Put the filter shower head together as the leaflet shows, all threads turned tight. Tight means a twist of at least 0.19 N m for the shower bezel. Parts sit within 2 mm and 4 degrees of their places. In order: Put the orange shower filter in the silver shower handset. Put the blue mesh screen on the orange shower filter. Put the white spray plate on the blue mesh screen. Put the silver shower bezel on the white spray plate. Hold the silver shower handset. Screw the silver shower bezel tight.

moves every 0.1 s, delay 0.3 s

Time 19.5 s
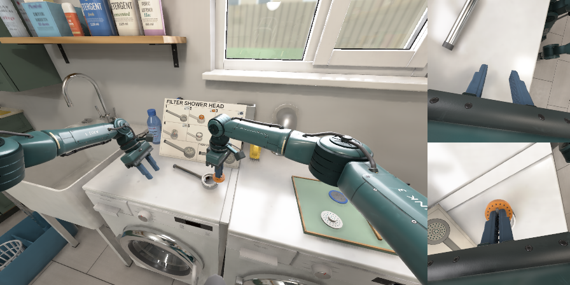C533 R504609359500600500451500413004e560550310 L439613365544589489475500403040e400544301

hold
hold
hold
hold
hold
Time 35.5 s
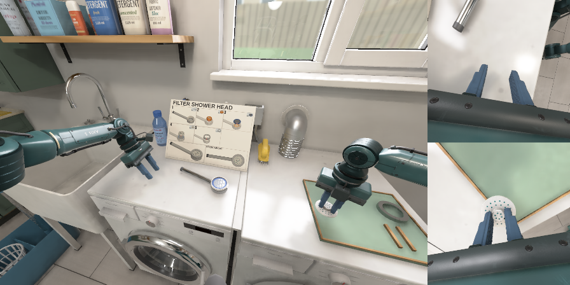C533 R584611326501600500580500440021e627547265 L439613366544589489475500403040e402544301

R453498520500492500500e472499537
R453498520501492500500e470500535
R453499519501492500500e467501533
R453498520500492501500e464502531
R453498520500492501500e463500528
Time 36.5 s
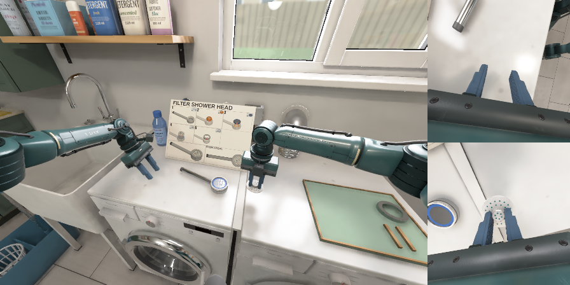C533 R531609349500600500594500467021e590549302 L439614366544589489475500403040e402544301

R460501516501492500500
R467504513501492500500
R478508508501492501500
R488510504501492501500e488501501
R496506501
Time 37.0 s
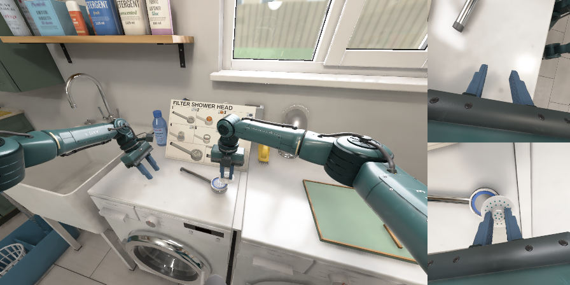C533 R508609358501600500598499481021e565550309 L439613366544589489475500403040e402544301

R499501500500499500500
hold
hold
R500507500500506500500
R500513500500512500500
R500514500500514500500
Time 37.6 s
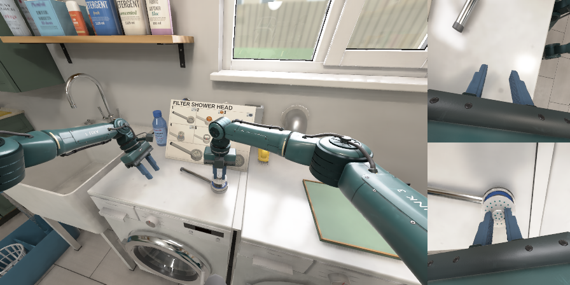C533 R505612359500600500599500489021e562551309 L439613366544589489475500403040e402544301

R500511501500512500500
R500508501500507500500
R500505500
R500502500
hold
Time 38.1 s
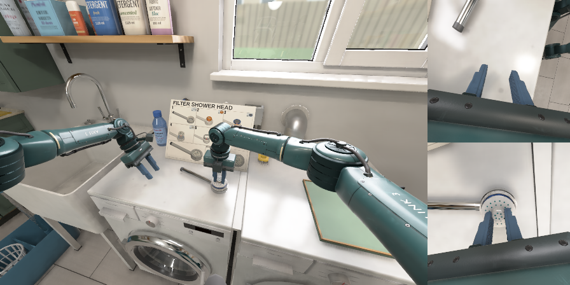C533 R505618359500600500595500469021e560554309 L439613366544589489475500403040e402544301

hold
hold
R500500500500500500510
R500500500500500500509
hold
hold
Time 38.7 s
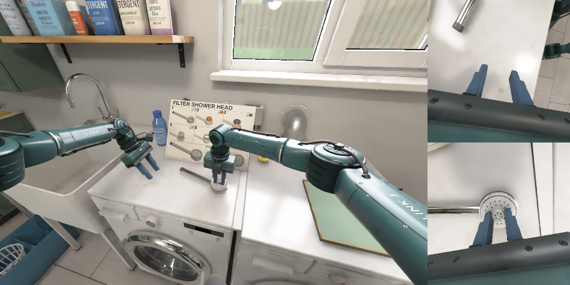C533 R505619359500600500595500468022e560555309 L439613366544589489475500403040e402544301

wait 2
R503488500
R508477499500500500540
R522474496500498500540
R537479492500495500540
R548488491500493500540e546490492
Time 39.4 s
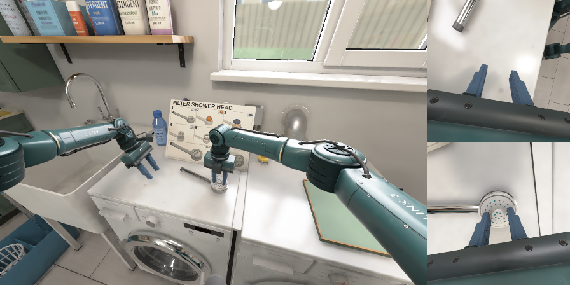C533 R506615359500600500595500468031e563552309 L439613365544589489475500403040e402544301

R552496490499492500536
R553500490499491500500
R553502490499491500500
R553501490500492500500
R553501490500492500500e538497477
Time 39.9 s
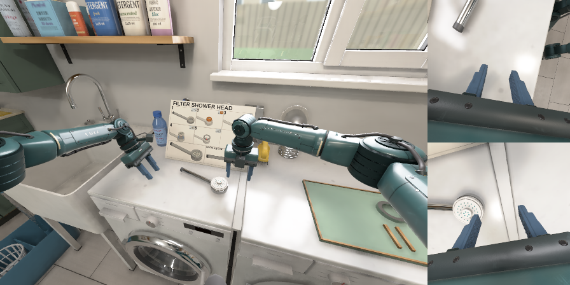C533 R532608354500600500598500482080e588549303 L439614366544589489475500403040e402545301

R552501490499492500500e535496475
R552501490499492500500e531497476
R553501490500492499500e530499473
R553500490500492499500e527498473
R553500490500491500500
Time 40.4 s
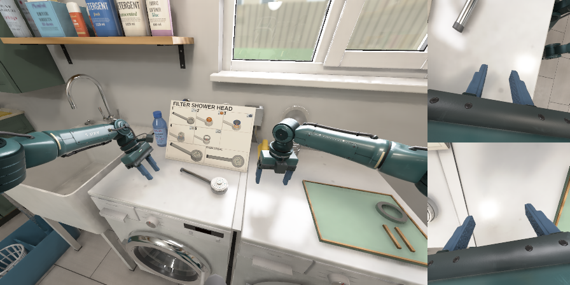C533 R561609348499600500600501497089e608548290 L439614366544589489475500403040e402545301

R553501490500491500500
R552501490499492500500
R552501490499492500500
R553501490500492499500
R553501490500492499500
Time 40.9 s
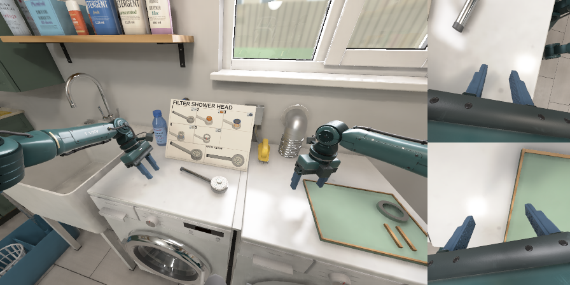C533 R588608343500600501599500513089e622547274 L439613366544589489475500403040e402544301

R552501490500492500500e510496480
R552501490500492500500e508494483
R553500490500492499500e506498486
R553501491500491499500e504501489
R553502490500491500500
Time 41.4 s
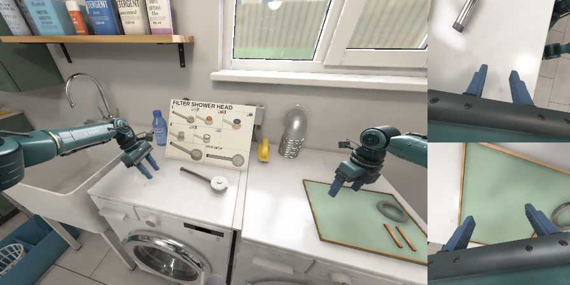C533 R617609337499600500596500528089e628546262 L439613366544589489475500403040e402544301

R551502491500492500500
R545506491500492499500
R536510493500491499500
R523513496500491500500
R510514499500492500500
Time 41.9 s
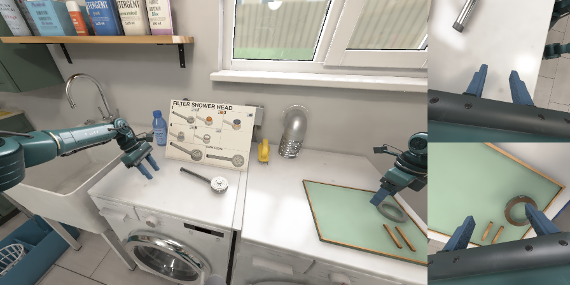C533 R646611332499600500590501543089e629547259 L439614366544589489475500403040e402544301

R504509500
R501502500500499499500
hold
hold
R500510499
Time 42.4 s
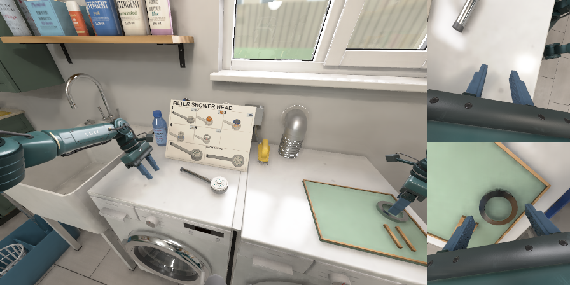C533 R655616330500600500584500554089e628549261 L439614366544589489475500403040e402544301

R499519499
R499518499
R499513500
R500507500
R500503500500500500482
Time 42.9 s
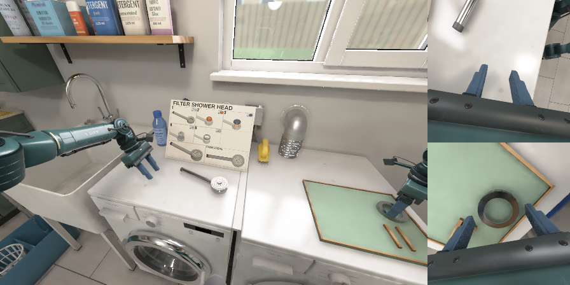C533 R654622330500600500584500554089e628551261 L439614366544589489475500403040e402544301

R500501500
R500501500
hold
hold
hold
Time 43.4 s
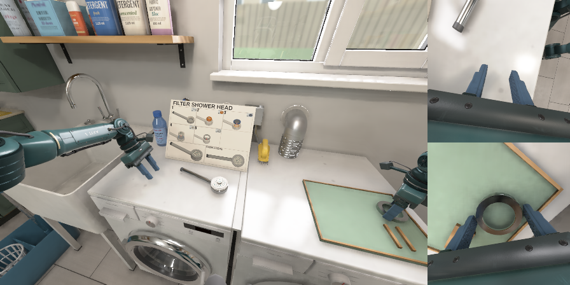C533 R654624330500600500584500554077e628552262 L439614366544589489475500403040e402544301

R500500500500500500493
R500500500500500500504
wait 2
R499489500 L507497505
R495477501500499500500 L514493511500499500500
R481472504500494500500 L518491514
R466473507500489500500e504488495 L518491515
R455482510500485501500 L515493513500499500500
R451492510500483501500 L510495509
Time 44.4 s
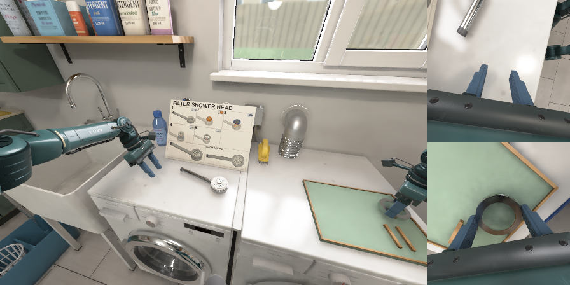C533 R652618330500600500583500555076e629549259 L443612369544589489476500403040e407544304

R448498510500482501500 L506497505
R447499510499481500500
R447499511499481500500
R448499511500482501500
R448499511500482501500e491499518
